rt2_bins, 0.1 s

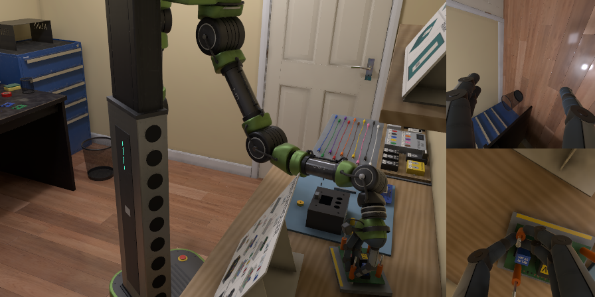R 81 -838 907, -24 5 -97, 32 95 -3, 3, tips 0 -11 145, 12 12 147, -12 5 145. L 217 647 768, 54 41 -74, -62 -40 -67, 126, tips 0 75 145, 12 -74 147, -12 -74 147. Base. Camera -723 -1295 1620, 56 72 -41, 80 -60 3

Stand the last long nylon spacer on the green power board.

0 128 128 128 128 128 128 242 128 127 128 128 129 128 128 130 128 128 128 128 128 128 128 0 128 128 128 128 128 128 128 128 128 128 128 128
